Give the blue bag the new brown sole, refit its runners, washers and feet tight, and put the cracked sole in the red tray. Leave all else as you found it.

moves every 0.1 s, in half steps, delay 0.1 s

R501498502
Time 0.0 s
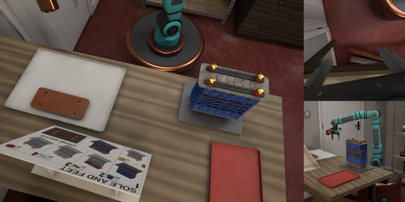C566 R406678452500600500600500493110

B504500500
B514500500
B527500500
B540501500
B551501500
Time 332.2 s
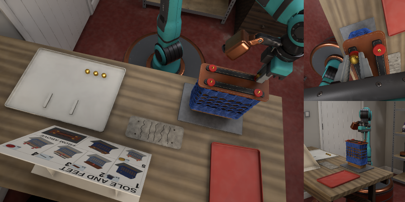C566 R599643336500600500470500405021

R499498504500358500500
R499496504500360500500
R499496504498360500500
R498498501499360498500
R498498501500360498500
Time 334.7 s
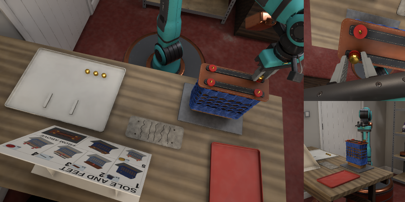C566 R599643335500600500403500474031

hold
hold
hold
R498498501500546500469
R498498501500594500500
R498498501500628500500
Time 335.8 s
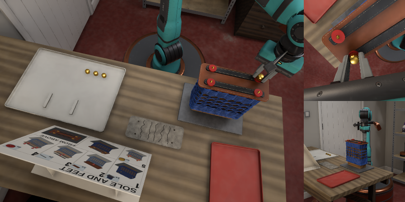C566 R599643335500600500425500566021

R500496502498640500500
R500496502498640500500
R500496502498640500500
R500496502498640500500
R500496502498640500500
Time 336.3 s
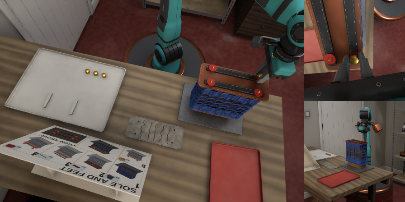C566 R599643336500600501520499598021

R500496500498640500500
R500496500498640500500
R500496500498640501500
R498496500498640501500
R498496500498640501500
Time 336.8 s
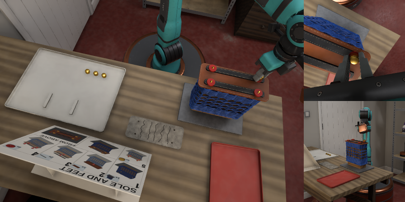C566 R599643336500600501595499532021

R498496500500640502500
R498496500500640502500
R498496500500638502500
R498496500500638502500
R498496501500640502500
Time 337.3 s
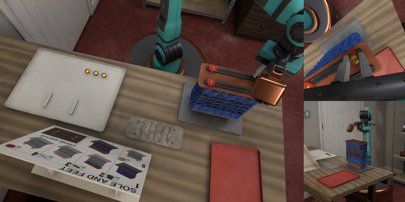C566 R599643336501600500575500434021

R498496501500640502500
R498496501500640502500
R498496501502640500500
R498496501502640500500
R498496501500632500500
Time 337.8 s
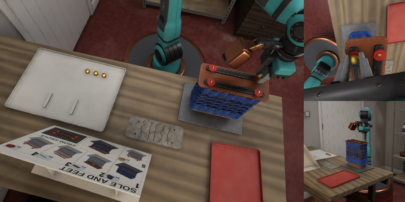C566 R599643336500600499481500402021

R498496501500594500500
hold
hold
R498496501
R498496501500502500500
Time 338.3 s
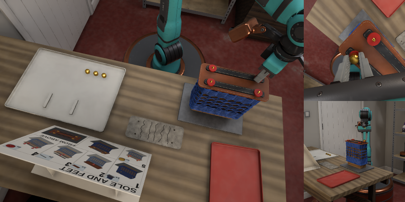C566 R599643336500600500428500431021

hold
hold
R498496501500454500510
R498496501500408500500
R498496501500372500500
R499498504500370500500
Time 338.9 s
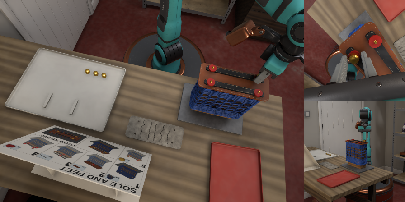C566 R599643335500600500436500423031

R499498504500406500500
hold
hold
R500498502
hold
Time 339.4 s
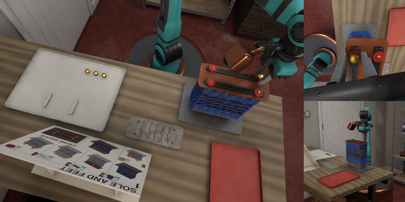C566 R599642336500600500502500400031

hold
R500498502500534500469
R500498502500570500500
R500498502500596500500
R498498501500598500500
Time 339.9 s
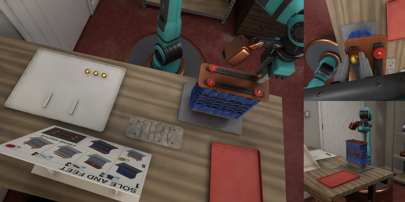C566 R599643336500600500478500402021

R498498501500570500500
R498498501500538500500
hold
hold
hold
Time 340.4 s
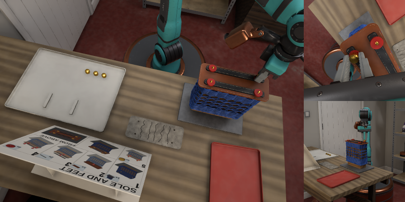C566 R599643336500600500443500418021

hold
R500498500498502500515
hold
hold
hold
R495482505
